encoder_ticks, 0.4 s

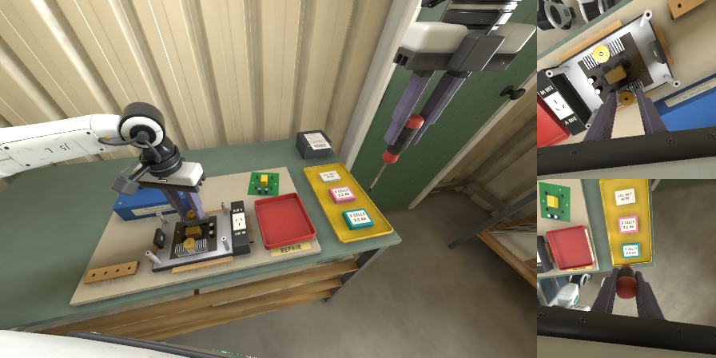R joints 118 35 -93 81 -69 107 -136, 485 -202 308, 0 0 -100, 8 -100 0, 29. L joints 89 61 -89 118 -91 90 -122, 397 256 87, 0 -1 -100, 0 100 -1, 37. Torso joints 375. Base. Head 8 45. Camera 150 11 496, 70 10 -71, 14 -99 0
3396,2449,992,2975,1267,3263,502,29,3055,2737,1036,3394,1018,3070,658,37,375,0,0,2048,2138,2561

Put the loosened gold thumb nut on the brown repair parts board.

3396,2449,992,2974,1267,3263,502,0,3045,2737,1048,3393,1016,3077,317,0,375,0,0,2048,2138,2561
